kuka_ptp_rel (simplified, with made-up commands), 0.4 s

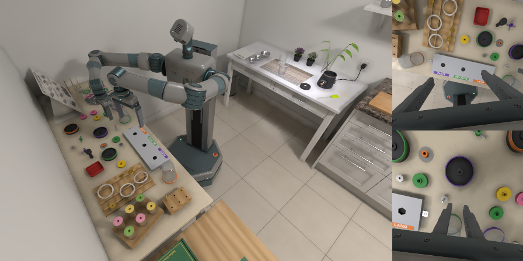R joints 91 72 -91 124 -90 89 -111, 470 -389 90, 0 0 -100, -28 -96 0, 30. L joints 113 10 -89 87 -68 96 -102, 567 -40 305, 0 0 -100, 0 -100 0, 128. Torso joints 684. Base. Camera 1075 642 1048, -60 -34 -72, -50 87 0

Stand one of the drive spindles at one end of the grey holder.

R: PTP_REL {A1 -0.47, A2 -5.13, A3 -1.91, A4 0.08, A5 -1.58, A6 -1.84, A7 5.23}
L: PTP_REL {A1 0.02, A2 -0.08, A3 -0.01, A4 0.03, A5 0.00, A6 -0.02, A7 0.10}
